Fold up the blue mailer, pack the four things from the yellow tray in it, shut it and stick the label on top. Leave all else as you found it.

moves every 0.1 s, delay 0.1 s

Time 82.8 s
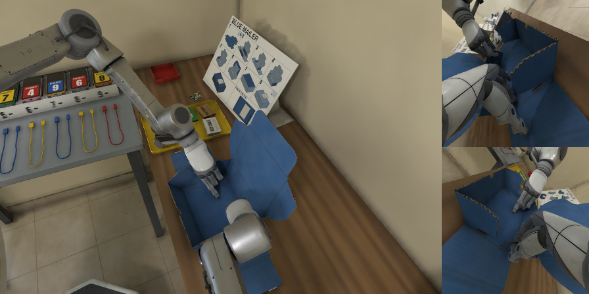C547 R511688345529595511466499594000t518543622i520556623m507548568r489547560e507613233 L486695392528595512452503588082t509510633i523383633m507442634r488440631e401594437

R499507499t500511495 Li502506502m500500502
R500506499500500500500t500511495 Li504507503m500501502
Rt500512495 Li505507503m500502502
Rt500512496 Li507507503m500502502
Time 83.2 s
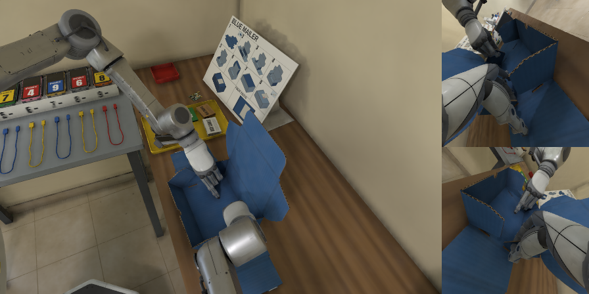C547 R510689344530595511466499594000t518542622i520556622m507549567r489547560e506614233 L486695392528595512452503588081t509511633i524384634m506443634r488440631e401594437

Rt500512496 Li507510503m500500502
Rt500512495 Li507510503m500496504
Rt500512495
R501506499t500516494i503486492
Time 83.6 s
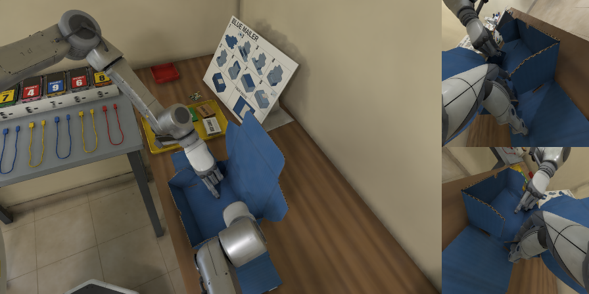C547 R510689344530595511466499594000t518542622i520556622m507549567r489547560e506614233 L486694392528595511451504587080t509511633i525384634m506446634r488440631e400594437

R499509499t500518492i503484490
R498512498t500518492
R498514499t500518492
R498514499t501519492 Li499505502m501493501
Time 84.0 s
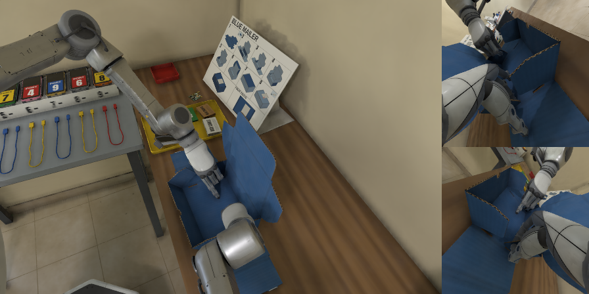C547 R509691344530595512466499594000t518542622i521555622m507549565r489547560e505616232 L486694392528595512451504587080t509511633i525384634m506446634r488440631e400594437

Rt501519491 Li499507502m501491501
Rt501520491 Lm501491501
Rt501520491 Li500510503m501488504
Rt501520491 Li502513504m501489505
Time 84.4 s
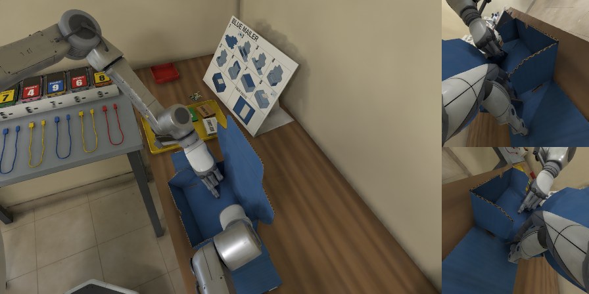C547 R508691344531594512466500594000t518541622i521555622m507549565r489547560e505618232 L486695392528595512452503588083t509511632i523385634m507441633r488440631e401594437

Rt501520491 Li503515504m500494504
Rt501520491 Li505515504m500497503
Rt501520491 L499512502505500504500i507514504m500500502
Rt501520491i502486491 L500511502510501506500
Rt501520491 L500510502513501507500i502501500
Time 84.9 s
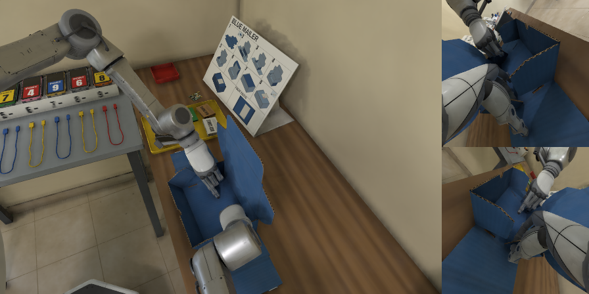C547 R508691344531594511466500594000t518541622i521555622m507549565r489547560e505618232 L486694392527595514453500588081t509511633i523387634m507441635r488440631e404591435

Rt501520491 L499512503511501506500i504500500m500500501
Rt501520491 L498514503508500505500i506499500
Rt501520491 Li509500500
Rt501520491 Li509503501
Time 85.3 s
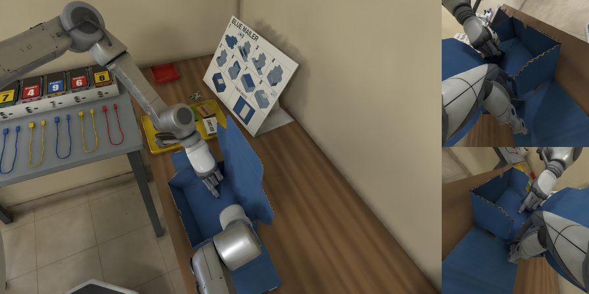C547 R508691344531594511466500594000t518541622i521555622m507549565r489547560e505618232 L486694393524595518454495589084t509511633i522381632m507441636r488440631e406587434

Rt501520491 Li508508503m500500499
Rt501520491
Rt501520491
Rt501520491 Lt501492501m499506495r500507496
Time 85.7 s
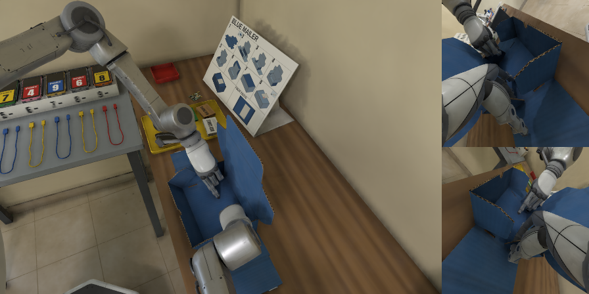C547 R508691344531594511466500594000t518541622i521555622m507549565r489547560e505618232 L486693392524595518454495588083t509511633i523383633m507441635r488440631e406587434

Rt501520491 Lt503483502m499514492r500514493
Rt501520491 Lt504471503m499514492r500514493
Rt501520491 Lt505468502m500512491r501513492
Rt501520491 Lt506465497m500507493r501509493
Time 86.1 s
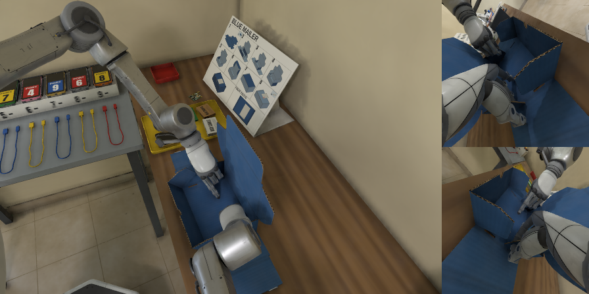C547 R508691344531594511466500594000t518541622i521555622m507549565r489547560e505618232 L486694392524595518454495588054t512488636i523383633m505455627r488454625e406587434

Rt501520490 Lt506464492m500504494r501506494
Rt501520490 Lt507463488m500502495r501508493
Rt501520490 Lt507464486m499506493r500512490
Rt501520491 Lt507465485i508505502m498511490r500512490
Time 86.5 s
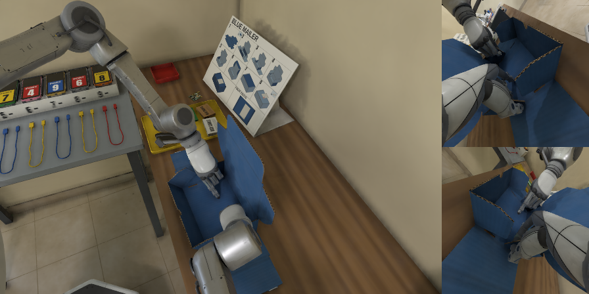C547 R508691344531594511466500594000t518541622i521555622m507549565r489547560e505617232 L486693392525595518454495589032t516468634i522386634m505453623r489454623e407587434

Rt501520491 Lt507465484m498512490
Rt501520491
Rt501520491
Rt501520491
Rt501517492i502488493m500500502
Rt500507497i500495497m500500501
Rt500499500i501500500
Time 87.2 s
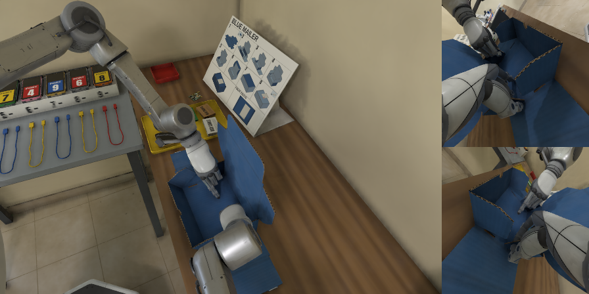C547 R508691344530595511466500594000t518541622i520555622m507550565r489547560e505617232 L486693392525595518455495589032t516467634i522384634m506452623r489454623e407587434

Ri500501500
hold
Rt500501500i500502500
Rt500499499i500504500r500499501
Rt499495500i499508501m500497504r500499503
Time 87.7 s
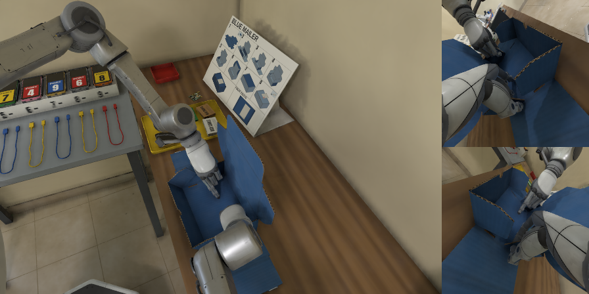C547 R508692344530595511466499594000t518538623i520556622m507549564r489547560e505617232 L486693392525595517455496589032t516467634i522384634m506452623r489454623e406587434

Rt498491499i498511501m500498508r500499506
Rt498488500i498513501m500498516r500499506
Rt498486499i498513500r500500505
Rt497485499i498512500m499500511r500500506
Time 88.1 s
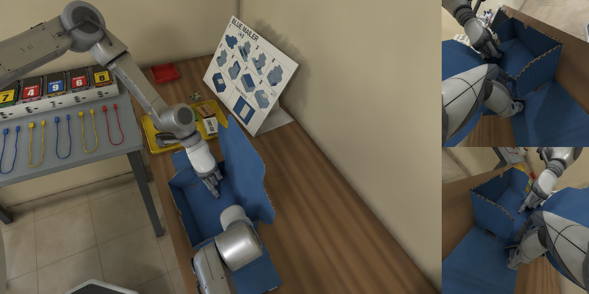C547 R509692344530595511466499594015t516527622i518570623m507546575r489545564e505617232 L486693392525595518455495589032t516467634i522384634m506452623r489454623e407587434

Rt499494500r501498510
Rt500501500m500500501r501498511
Rt501504501r500498510
Ri500501500
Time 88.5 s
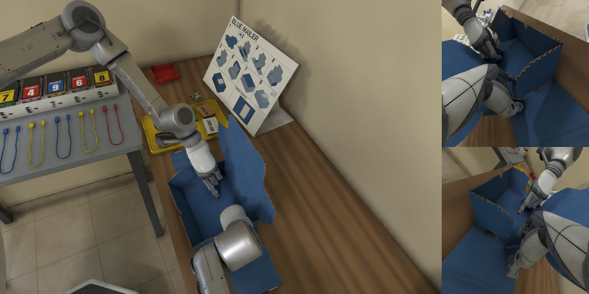C547 R508691344530595512466499594028t515519622i517580623m507547581r490543567e505617232 L486693392524595518455495589032t516467634i522384634m506452623r489454623e407587433

Rr500500509
R503497500r500500509
R503484500r500501510
R503471499500500502500r499502507
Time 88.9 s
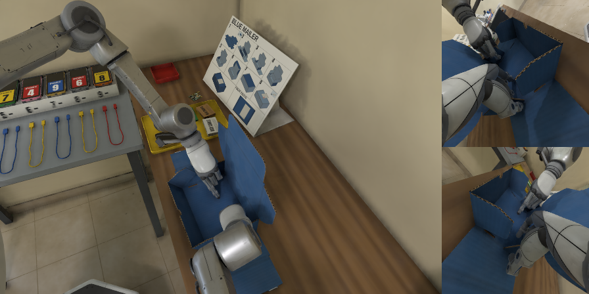C547 R509690344530595511466499594027t515521622i517580623m507547581r490542575e506615232 L486693392524595518455495589032t516467634i523385634m506452623r489454622e407587433

R502461496501500503500r500501498
R504466487503499507500r500500495
R506477477505499512500r500500494
R507486472507499515500
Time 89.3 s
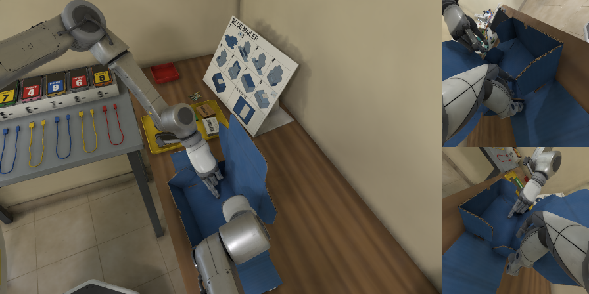C547 R510676340524596515466494594027t515521622i517580623m507547581r489543574e507601225 L486693392524595518455495589032t516467634i523384634m506452622r489454622e407586433

R508491473507499515500
R510495474507499514500e495479482
R510498473507499514500e491506477
R509503471507499514500
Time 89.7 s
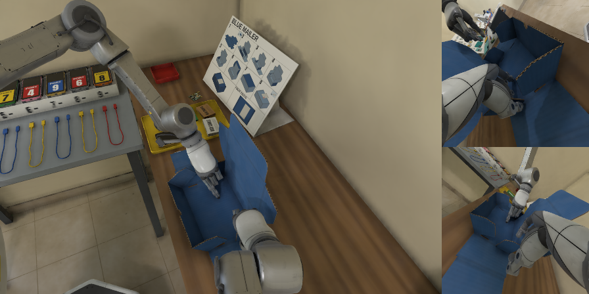C547 R512672329504597526468477592027t515521622i517580623m507547581r489543571e504593215 L486693392524595518455495589032t516467634i523385634m506452622r489454622e407586433

R513513472505499511500
R516525475503499507500
R516533478
R515535480e495525499
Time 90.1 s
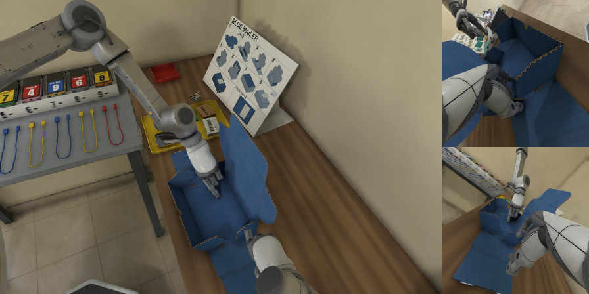C547 R517679318491594532470466589027t515521622i517580623m507547581r489543571e499607207 L486693392524595518455495589032t516467634i523385634m506452622r489454622e407586433

R513532483e496520501
R511527486e496518501
R506515493e498511502
R502505498e500502501
